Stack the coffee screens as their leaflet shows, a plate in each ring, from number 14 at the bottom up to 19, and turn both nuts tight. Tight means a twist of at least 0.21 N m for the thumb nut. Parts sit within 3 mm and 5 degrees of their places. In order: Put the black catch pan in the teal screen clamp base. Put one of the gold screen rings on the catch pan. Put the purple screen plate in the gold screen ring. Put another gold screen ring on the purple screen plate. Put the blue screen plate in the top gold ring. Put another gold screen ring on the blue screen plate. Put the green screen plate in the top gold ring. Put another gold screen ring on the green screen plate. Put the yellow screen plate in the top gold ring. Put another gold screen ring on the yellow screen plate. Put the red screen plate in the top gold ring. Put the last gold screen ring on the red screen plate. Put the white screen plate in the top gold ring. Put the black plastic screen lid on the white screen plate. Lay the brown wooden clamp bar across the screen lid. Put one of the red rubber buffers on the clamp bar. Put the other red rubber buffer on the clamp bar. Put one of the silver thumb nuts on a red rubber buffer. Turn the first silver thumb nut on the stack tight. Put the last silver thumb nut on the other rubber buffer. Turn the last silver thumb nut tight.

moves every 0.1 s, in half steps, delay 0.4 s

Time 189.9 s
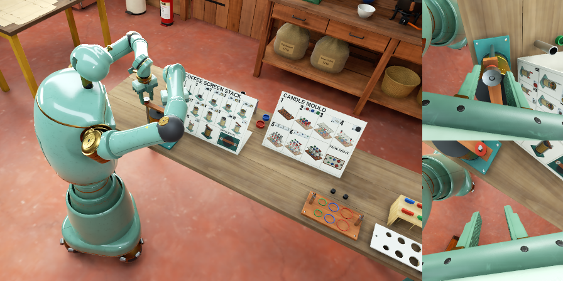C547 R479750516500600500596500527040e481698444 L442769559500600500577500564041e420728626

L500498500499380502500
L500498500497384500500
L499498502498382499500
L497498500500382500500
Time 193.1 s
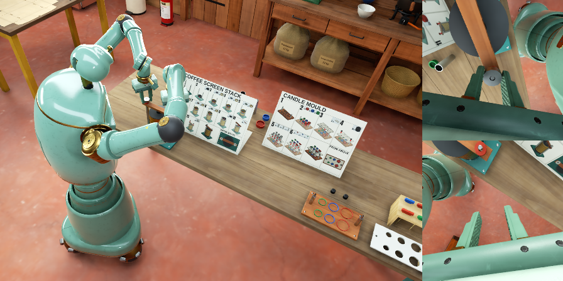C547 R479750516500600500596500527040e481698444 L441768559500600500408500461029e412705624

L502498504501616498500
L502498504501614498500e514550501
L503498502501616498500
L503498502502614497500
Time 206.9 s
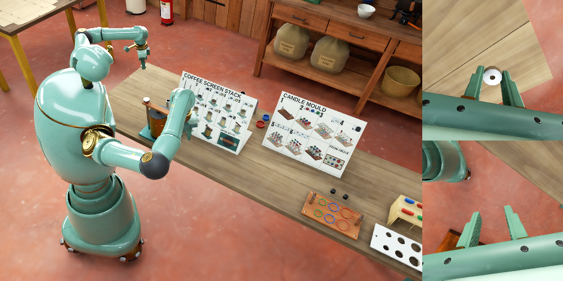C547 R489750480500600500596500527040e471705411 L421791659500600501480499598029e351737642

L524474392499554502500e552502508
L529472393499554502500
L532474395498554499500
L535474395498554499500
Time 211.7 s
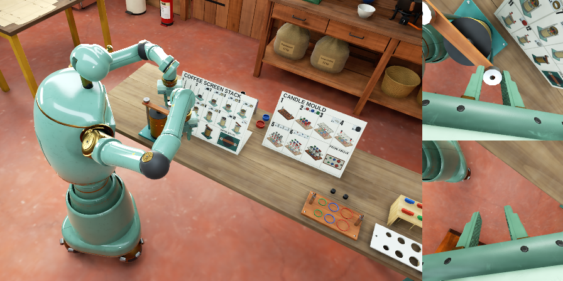C547 R490750480500600500596500527040e471705411 L472761546500600500600500509029e437727605

L500514487
L500516497
L500516500
L498516499
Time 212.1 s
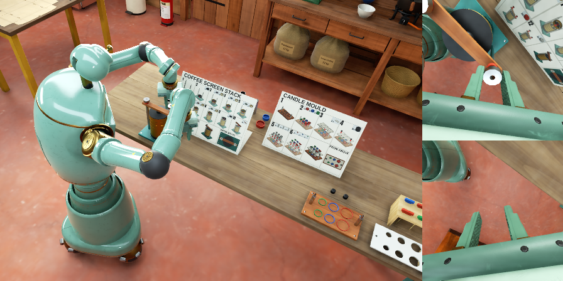C547 R490750480500600500596500527040e471705411 L472762543500600500600500509029e438727603

L498516499
L498510499
hold
hold
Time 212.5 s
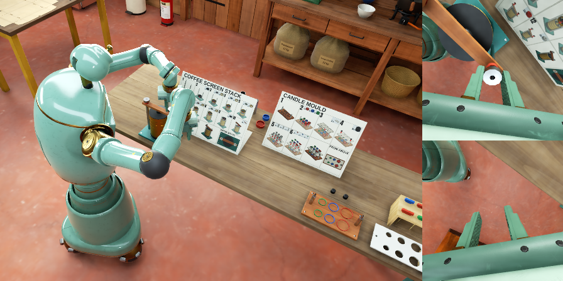C547 R490750480500600500596500527040e471705411 L473766542500600500600500509029e439730602

hold
L497508498
hold
hold
L497502498
L497498498
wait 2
L497500498
L497504498498500499514
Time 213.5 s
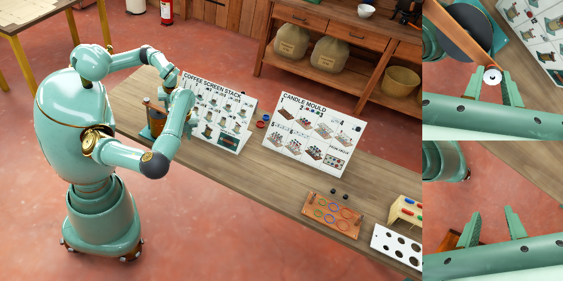C547 R490750480500600500596500527040e471705411 L473767542500600500600500509029e439731602

L497506498498500499511
L498504499500500500500
hold
L500498500500492500500
L500498500500450500500e499488502
L500498500498406499500
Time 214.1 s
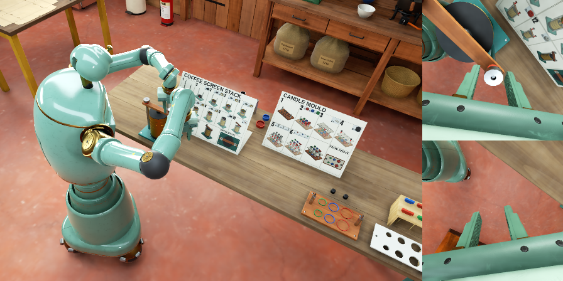C547 R489750480500600500596500527040e471705411 L472768541500600500600500509040e439732602

L498500499498386499500
L499500502498382499500
L499500502497382500500
L499498502497382500500
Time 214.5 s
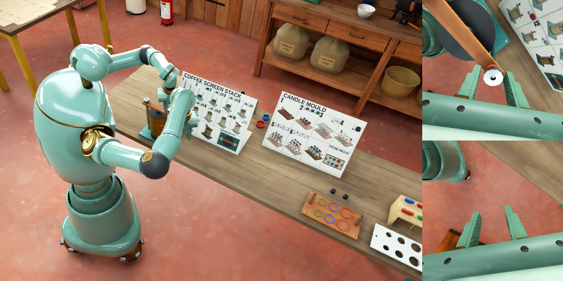C547 R489750480500600500596500527040e471705411 L473768542500600500597500524040e439731602

L500498500498380499500
L498498499500382500500
L498498499499384502500
L499498502498382499500
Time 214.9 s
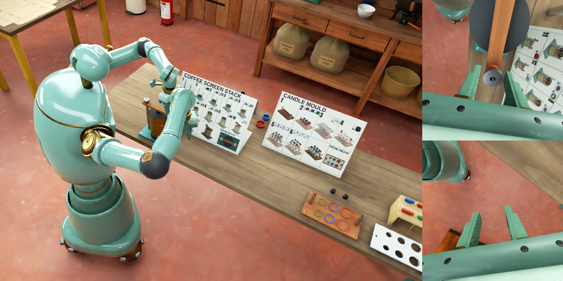C547 R489750480500600500596500527040e471705411 L473768542500600500545500589040e437721603

L499500502498380499500
L497500500498382499500e481444482
L500498500498380499500
L500498500500382500500
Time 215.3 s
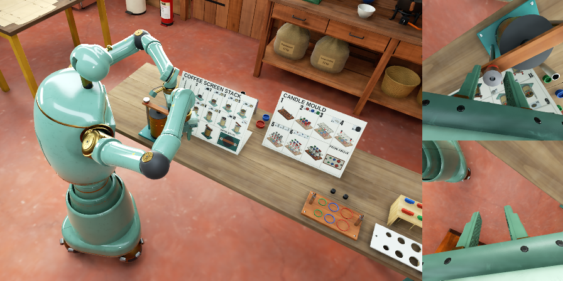C547 R489750480500600500596500527040e471705411 L473768541500600500470500595040e434710602

L499500502499382502500
L499498502498382499500
L497498500498382499500e485466478
L497498500498382499500e493486489
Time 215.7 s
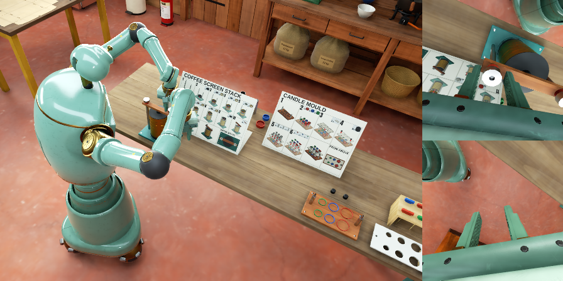C547 R490750480500600500596500527040e471705411 L473768542501600500403500526040e431698598

L500500500498382499500e500500500
L500500500498380499500e500500500
L498498499498382499500e500500500
L498498499498382499500e502502501
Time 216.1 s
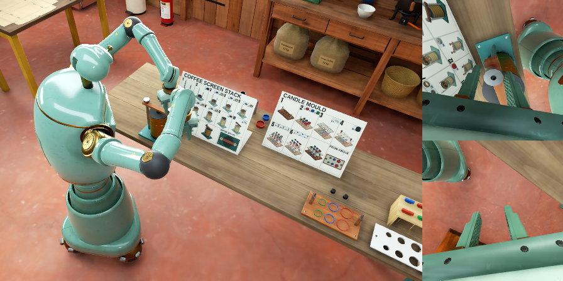C547 R489750480500600500596500527040e471705411 L473768542500600500419500441040e427690593

L500498500497382500500e502504504
L499500502497382500500e500500500
L497500500498380499500e498498499
L498500499500388500460e495488491
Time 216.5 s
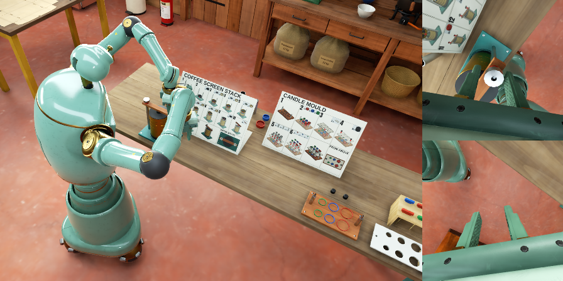C547 R490750480500600500596500527040e472705411 L473768542500600500484500401040e427689592

L498498499500432500500
L496498502500476500500
hold
L499498502500508500500
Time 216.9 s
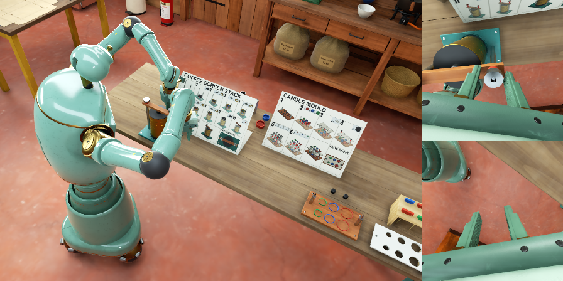C547 R490750480500600500596500527040e472705411 L473768542500600500574500433040e427689592

L497498500500548500500
L497498500500592500500
L497498500502614501500
L497498500502618501500
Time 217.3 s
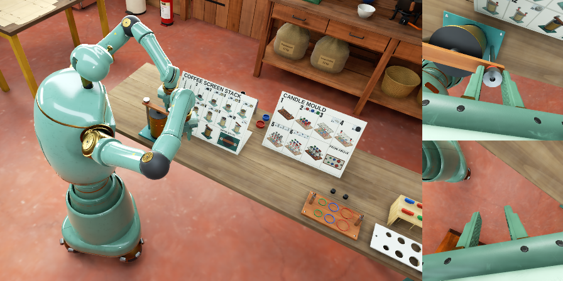C547 R490750480500600500596500527040e471705411 L473768541500600500591500458029e427688591

L497498500502616501500
L497498500500616500500
L497498500501618498500
L497498500503618500500
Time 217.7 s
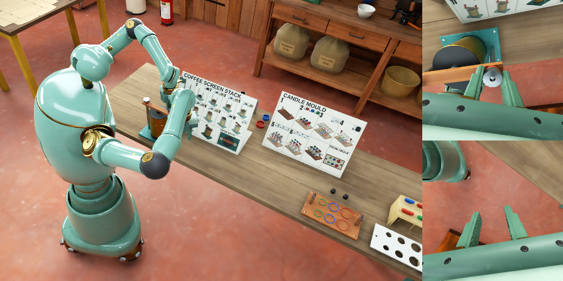C547 R490750480500600500596500527040e471705411 L473768541500600500563500422029e429694596

L497496500503616500500
L497496500503616500500
L497496500503616500500
L497496500503618500500
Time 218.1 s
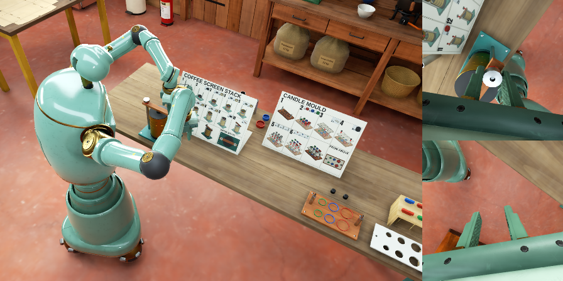C547 R490750480500600500596500527040e471705411 L473768541500600500481500402029e433705601

L497496500501616498500e513552500
L497496500501618498500
L497496500501618498500
L497496500501618498500e511552493
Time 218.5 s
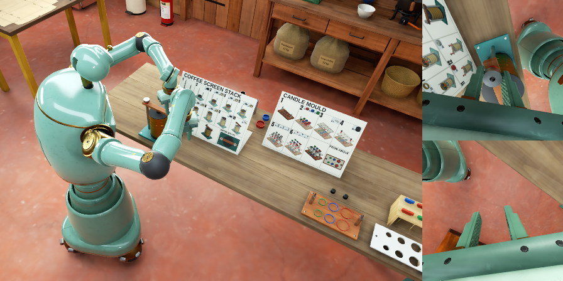C547 R490750480500600500596500527040e471705411 L473768541500600500408500461029e436716603

L497496500501616498500
L497496500500616500500
L498496499500618500500e502518497
L498496499501618498500e501502498
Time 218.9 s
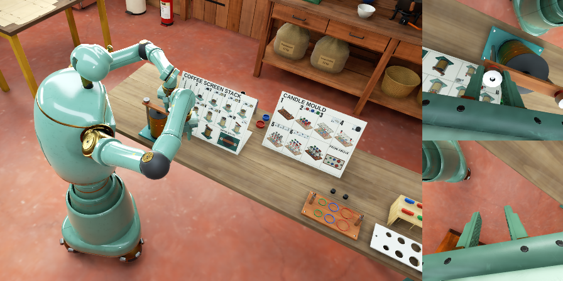C547 R490750480500600500596500527040e471705411 L473769541500600500411500546029e438727603

L498496499501618498500e500498500
L498496499503616500500e500498500
L498496499503616500500e500498500
L498496499503618500500e500498500
